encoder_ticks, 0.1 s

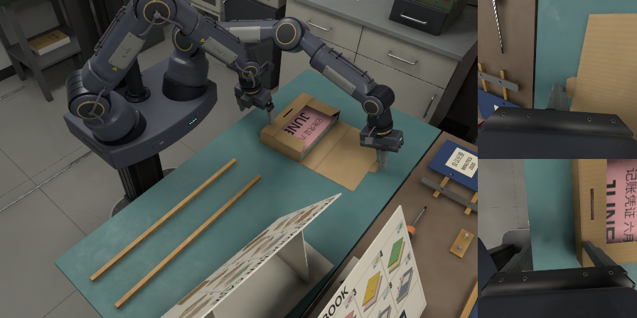R joints -57 57 -7 93 1 36 139, 336 205 62, 2 22 -98, 100 5 3, 109. L joints 12 71 13 34 -36 55 -85, 750 309 30, 34 2 -94, -94 -6 -34, 0. Torso joints 538. Base. Camera 935 -561 902, -45 51 -74, 75 66 0
1395,2698,1968,3101,2055,2454,3633,109,2190,2853,2199,2435,1644,2678,1079,0,538,0,0,2048

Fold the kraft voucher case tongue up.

1409,2707,1976,3094,2059,2462,3624,110,2199,2864,2201,2442,1646,2658,1072,0,538,0,0,2048
